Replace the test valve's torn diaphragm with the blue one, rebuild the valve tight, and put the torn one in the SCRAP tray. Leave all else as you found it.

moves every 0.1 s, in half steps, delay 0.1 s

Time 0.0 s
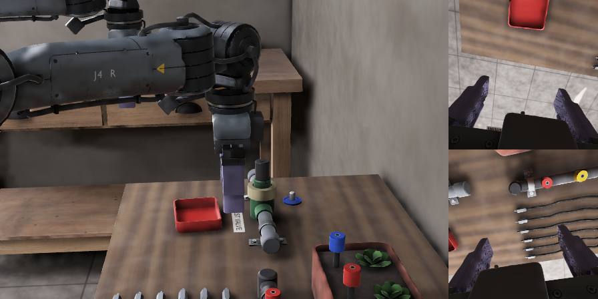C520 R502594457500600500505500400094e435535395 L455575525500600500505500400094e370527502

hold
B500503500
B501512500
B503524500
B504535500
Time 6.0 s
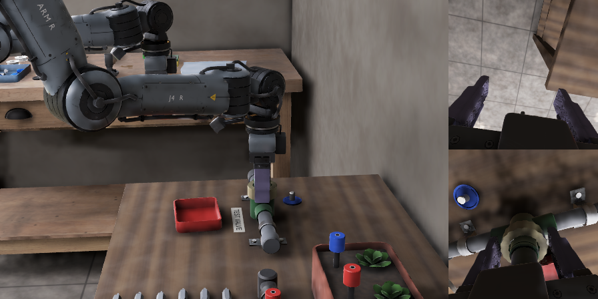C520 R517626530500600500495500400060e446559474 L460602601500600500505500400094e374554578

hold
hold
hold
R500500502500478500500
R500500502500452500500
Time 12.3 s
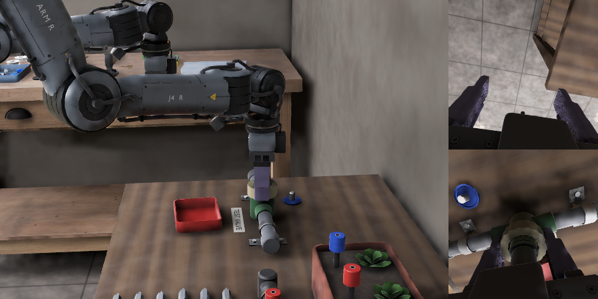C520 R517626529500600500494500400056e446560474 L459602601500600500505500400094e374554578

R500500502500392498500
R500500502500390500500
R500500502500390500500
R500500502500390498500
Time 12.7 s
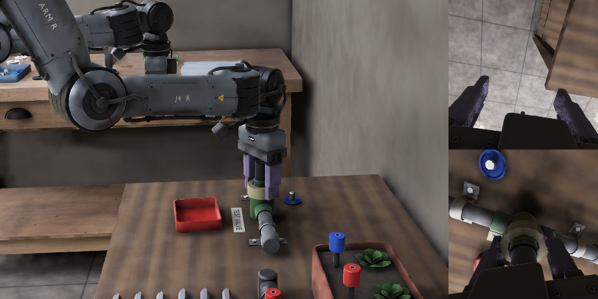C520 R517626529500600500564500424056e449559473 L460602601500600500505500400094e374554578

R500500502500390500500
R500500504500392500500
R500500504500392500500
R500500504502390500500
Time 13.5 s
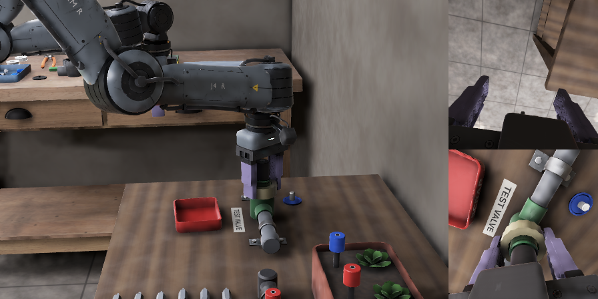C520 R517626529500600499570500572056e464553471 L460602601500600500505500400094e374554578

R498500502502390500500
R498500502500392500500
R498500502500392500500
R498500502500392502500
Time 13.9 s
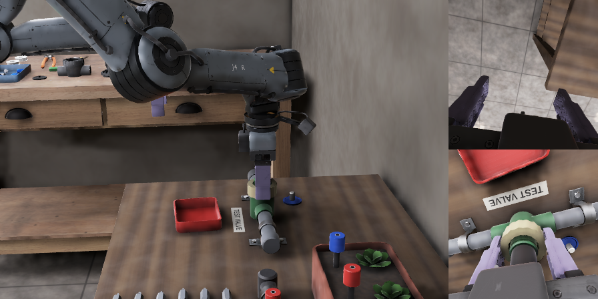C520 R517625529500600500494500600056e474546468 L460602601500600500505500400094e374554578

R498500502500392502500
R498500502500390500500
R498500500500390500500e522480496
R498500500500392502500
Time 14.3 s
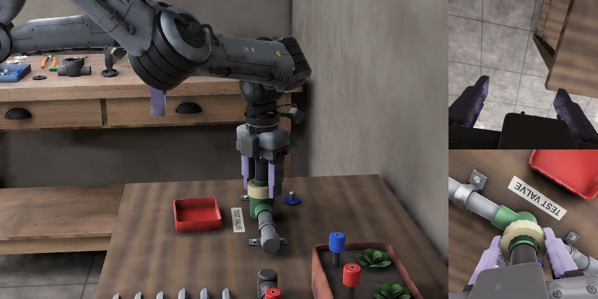C520 R517625530500600500422500562056e481540466 L460602601500600500505500400094e374554578

R498500500500392500500
R498500500500400500510
R500500500500438500508
hold
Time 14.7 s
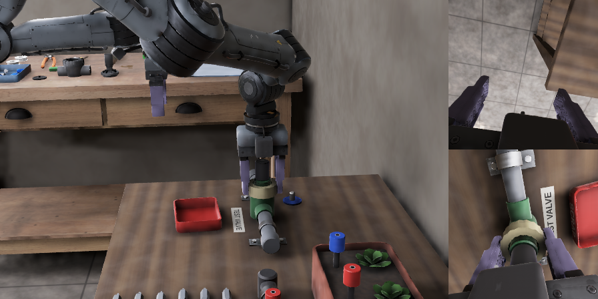C520 R517625530500600500401500486056e486535466 L460602601500600500505500400094e374554578

R500500500
R500500500500508500500
R500500500500546500500
R500500500500586500500e480522504
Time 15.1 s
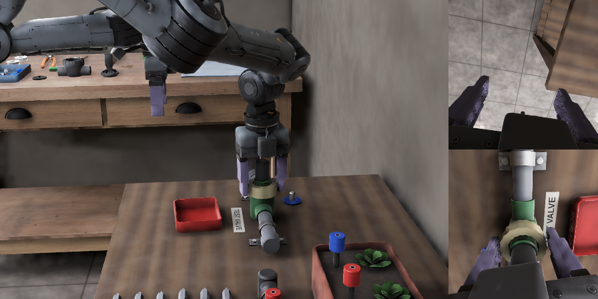C520 R517625530500600500402500479064e487535466 L460602601500600500505500400094e374554578

R500500500500606500500
R500500500500610500500
R500500500500608500500
R500500502500608500500e470526506
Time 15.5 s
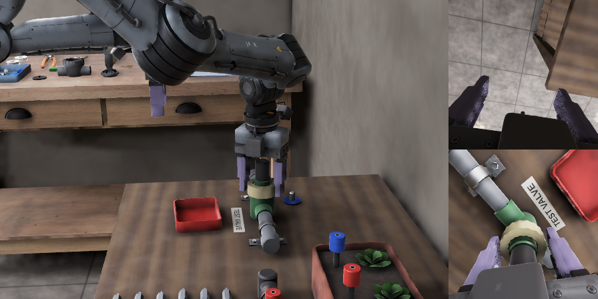C520 R517625529500600500414500551064e482539466 L460602601500600500505500400094e374554578

R500500500500608500500
R500500500500608500500
R500500500500608500500
R500500500500608500500e463528511
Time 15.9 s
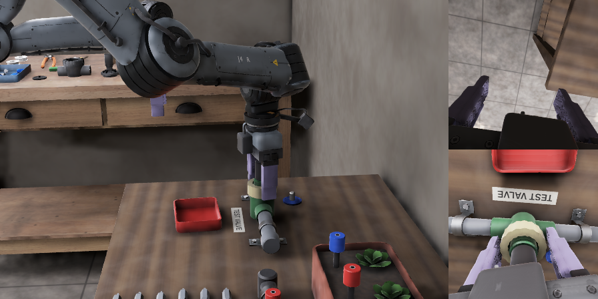C520 R517625530500600500479500598064e476545467 L460602601500600500505500400094e374554578

R500500500500610500500
R500502500500608500500
R500500502498608500500
R500500500498608500500
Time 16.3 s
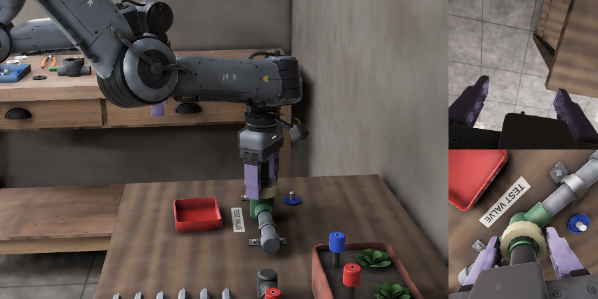C520 R517625530500600501559500581064e467551470 L460602601500600500505500400094e374554578

R500500500500608498500
R500500498500608498500
R500500500500608500500
R500500502500608500500
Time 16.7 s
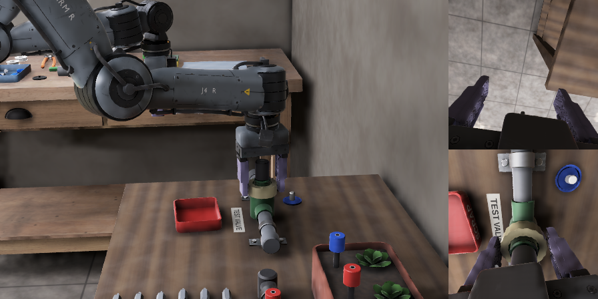C520 R517625529500600500599500511064e458556472 L459602601500600500505500400094e374554578

R500500502500608500500
R500500500500606498500
R500500500500606498500
R500500498500608500500
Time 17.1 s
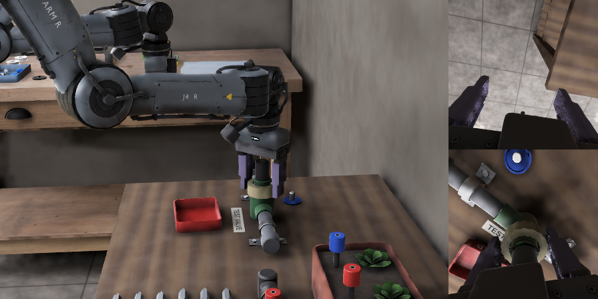C520 R517625530500600500575500434064e451558473 L460602601500600500505500400094e374554578

R500500500500608500500
R500502500498600500483
R500500500500562500500
hold
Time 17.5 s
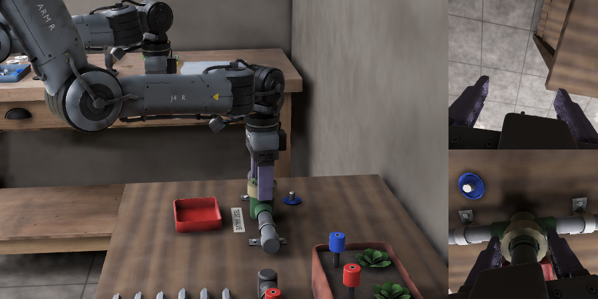C520 R517625529500600500504500400064e447559474 L459602601500600500505500400094e374554578

R500500500500502498500
hold
hold
hold
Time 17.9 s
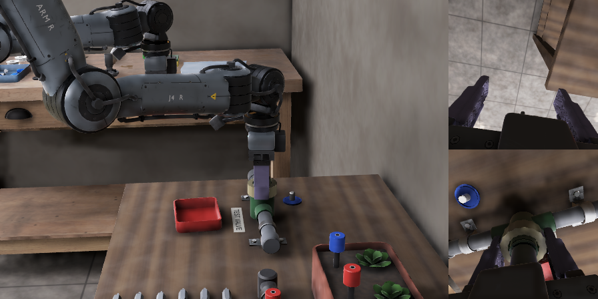C520 R517625529500600500494500400057e446560474 L460602601500600500505500400094e374554578

hold
R502500502500454500500
R502500502500408500500
R502500502500390500500
R502500502500388500500
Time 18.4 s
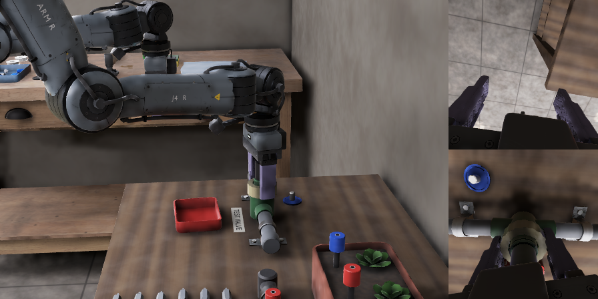C520 R517625529500600500537500407057e447559473 L460602601500600500505500400094e374554578

R500500502500390500500
R500500502500390500500
R500500504500388500500
R500500504500390500500
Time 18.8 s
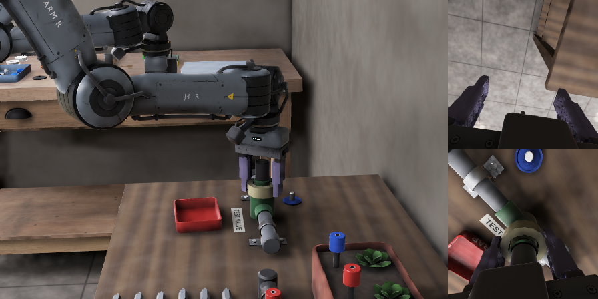C520 R517625529500600500594500465057e452558472 L460602601500600500505500400094e374554578

R500500504500390500500
R500500504500388500500
R498500504500388500500
R498500504500390500500
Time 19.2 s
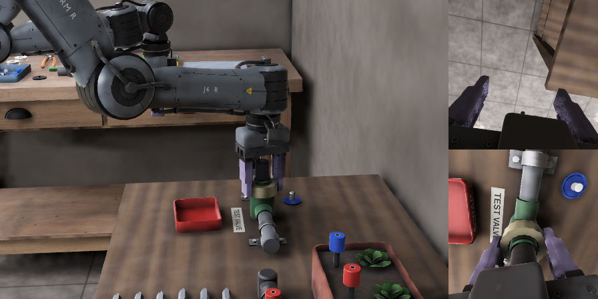C520 R517625529500600500589500546057e460555472 L460602601500600500505500400094e374554578

R498500504500390500500
R498500504500388500500
R498500504500388500500
R498500502500390500500
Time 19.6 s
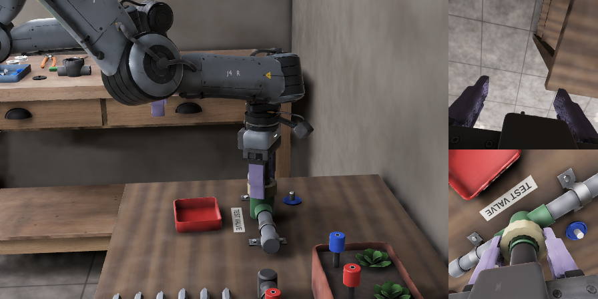C520 R517625529500600500525500597057e470549469 L460602601500600500505500400094e374554578

R498500502500392500500
R498500502500392500500
R498500502500392500500e525480492
R498500502500390500500
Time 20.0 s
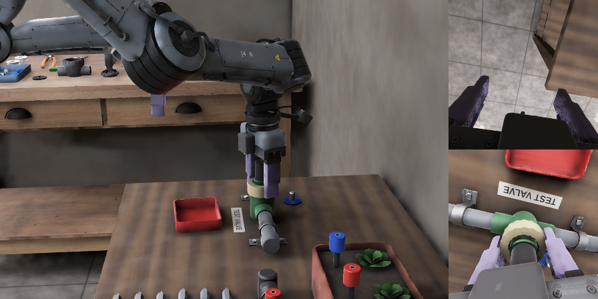C520 R517625530500600500445500584057e479543467 L460602601500600500505500400094e374554578

R498500500500390500500
R498500500500392500500
R498500500500392500500
R498500500500398500510e516480499
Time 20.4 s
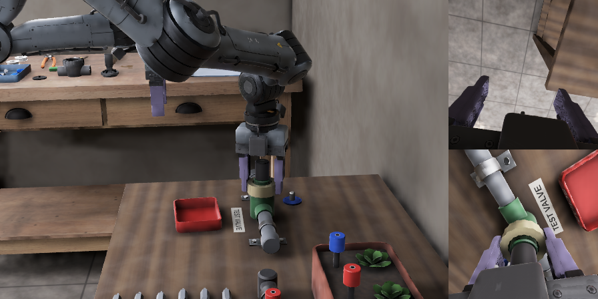C520 R517625530500600500401500516057e484538466 L460602601500600500505500400094e374554578

R500500500500438500507
R500500500500480500500
hold
R500500500500508500500
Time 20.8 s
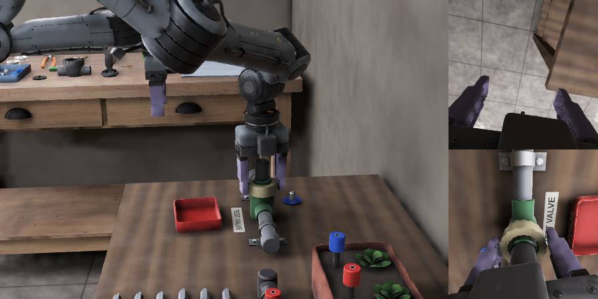C520 R517625530500600500403500477067e486535466 L459602601500600500505500400094e374554578

R500498500500546500500
R500500500500586500500
R500500500500606500500
R500500500500610500500
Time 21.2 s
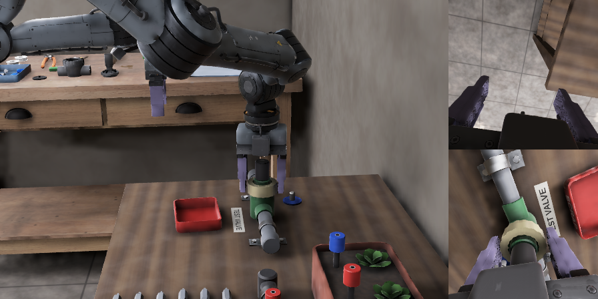C520 R517625530500600500402500521064e485537466 L460602601500600500505500400094e374554578

R500500500500608500500e472528504
R500500500500608500500
R500502500500608500500
R502500500500608500500
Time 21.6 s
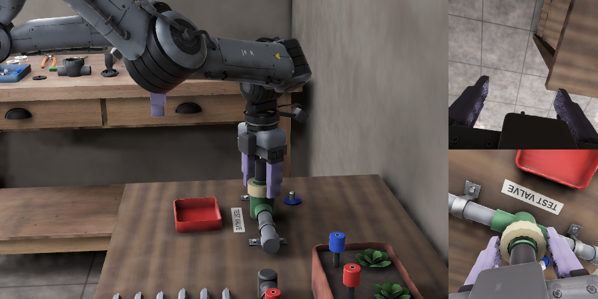C520 R517625530500600500450500587064e479542467 L459602601500600500505500400094e374554578

R500500500500610500500e465528509
R498500502500608500500
R498502500500608500500
R502500500498608498500
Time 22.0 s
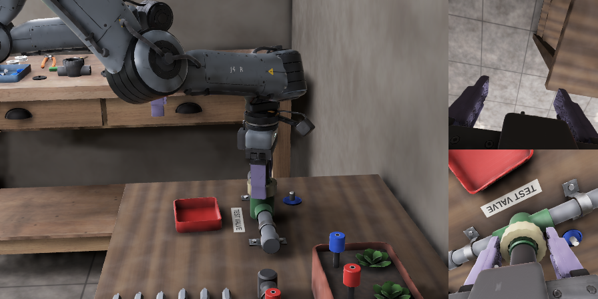C520 R517625530499600501531500595064e472548469 L459602601500600500505500400094e374554578

R500500500498608500500
R500500500500608500500
R500500500500608498500
R500500500500608498500
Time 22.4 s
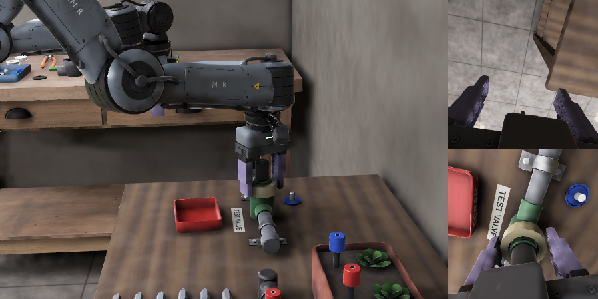C520 R517625530500600500591500541064e463553471 L460602601500600500505500400094e374554578

R500500500500608500500
R500500500500608500500
R500500502500608500500
R500500500500608500500
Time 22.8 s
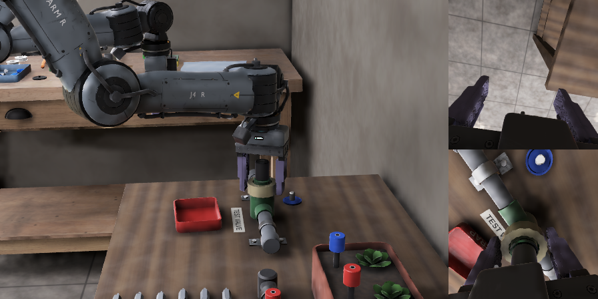C520 R517625530500600500591500460064e454557473 L460602601500600500505500400094e374554578

R500500500500608498500
R500500500498608498500
R500500500500608500500
R500500500500600500483
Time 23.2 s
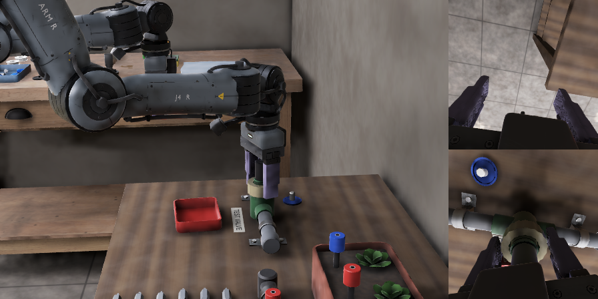C520 R517625530500600500531500405064e449559473 L460602601500600500505500400094e374554578

R500500500500560500500
R502500502500520498500
hold
R500500500500492500500
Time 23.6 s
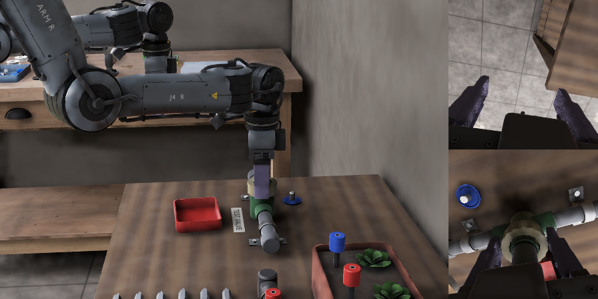C520 R517625530500600500494500400062e447560474 L460602601500600500505500400094e374554578

R500500502500452500500
R500498502500410500500
R500498502500394500500
R500498502500392500500
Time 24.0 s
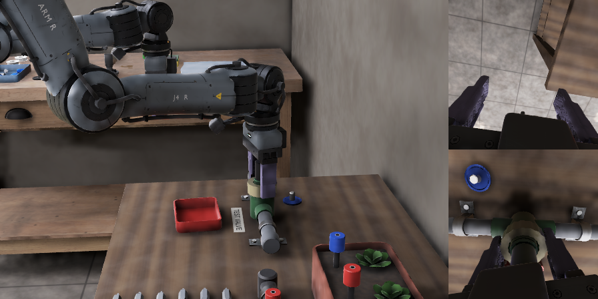C520 R517625529500600500538500408057e448559473 L460602601500600500505500400094e374554578

R500498502500392500500
R500498502500392500500
R500498502500392500500
R500498502500392500500
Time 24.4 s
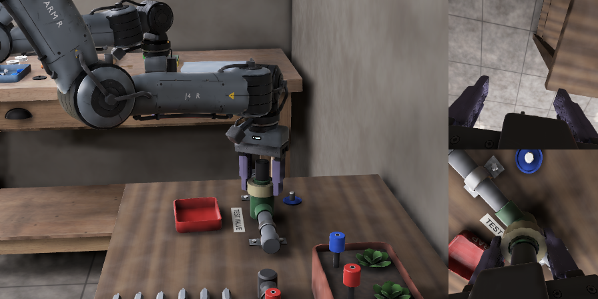C520 R517625529500600500594500466057e452558472 L460602601500600500505500400094e374554578

R500498502500392500500
R500496502500390500500
R500496502500390500500
R498496502500392500500
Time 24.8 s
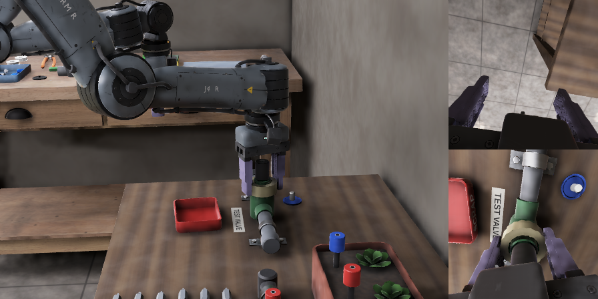C520 R517624529500600500588500547057e460555471 L460602601500600500505500400094e374554578

R498496502500392500500
R498496502500392500500
R498496502500392500500
R498496502500392500500
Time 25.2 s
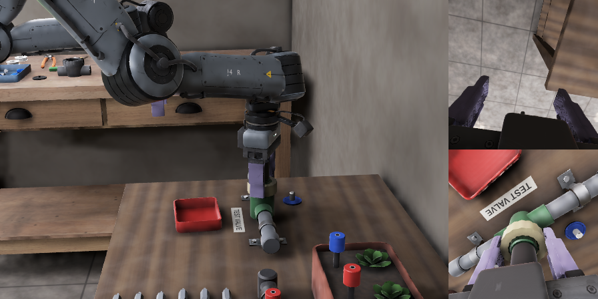C520 R517624529500600500524500597057e470549469 L460602601500600500505500400094e374554578

R498496502500392500500
R498496502500392500500
R498496502500392500500
R498494502500392500500e522480496
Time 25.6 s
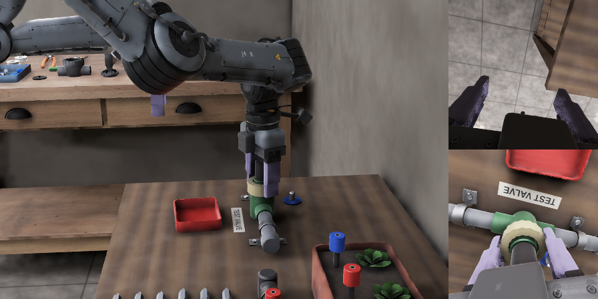C520 R517624529500600500445500583057e479543467 L460602601500600500505500400094e374554578

R498494502500392500500
R498494502500390500500
R500498500500392500500
R502500500500400500500
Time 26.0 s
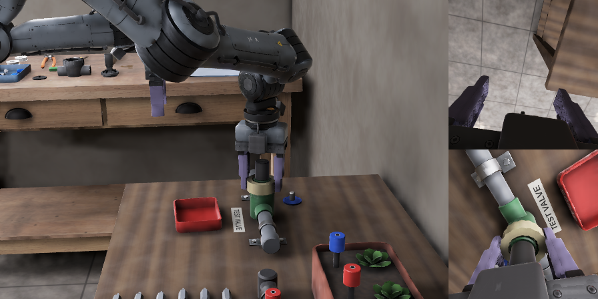C520 R517624530500600500401500515057e484538466 L460602601500600500505500400094e374554578

R502500500500438500500
hold
R500500500500498500500
hold
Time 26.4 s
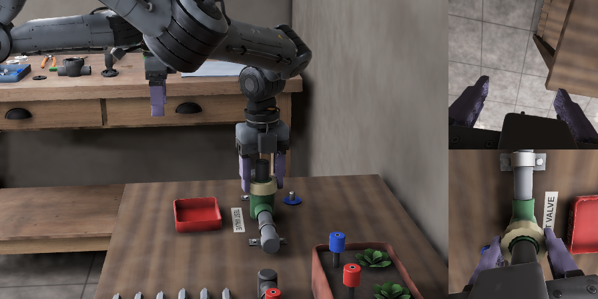C520 R517624530500600500403500477057e487534466 L460602601500600500505500400094e374554578

hold
R500502500
R498504500500500500510
R498504500500500500507
hold
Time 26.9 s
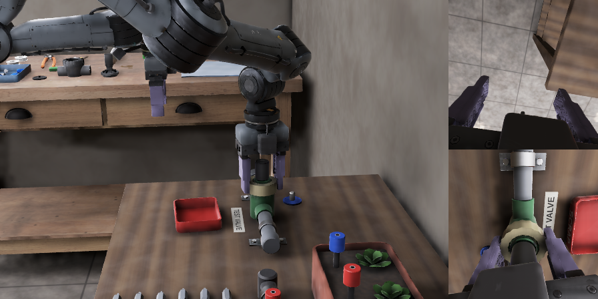C520 R517624530500600500403500477057e487534466 L460602601500600500505500400094e374554578

R500500500
R500496500
R500482500
R502468500
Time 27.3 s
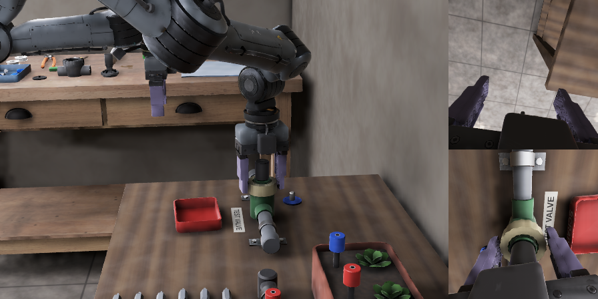C520 R517623530500600500403500477064e487534466 L460602601500600500505500400094e374554578

R502466498
R500470498e511486491
R500482500e512486495
hold
